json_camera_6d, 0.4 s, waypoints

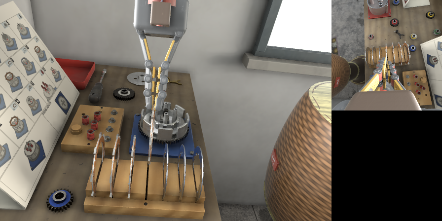R -21 -20 480, -8 99 15, -100 -8 -2, 2. Base. Camera 1256, 12 -83 -55
{"arm": {"position": [-0.021, -0.020, 0.480], "rotation": [0.005, 0.149, -0.989, -0.996, -0.083, -0.018], "gripper": 0.002}, "base": [0.000, 0.000, 0.000]}

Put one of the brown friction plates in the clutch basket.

{"arm": {"position": [-0.016, -0.072, 0.535], "rotation": [-0.339, -0.072, -0.938, -0.941, 0.010, 0.339], "gripper": 0.000}, "base": [0.000, 0.000, 0.000]}
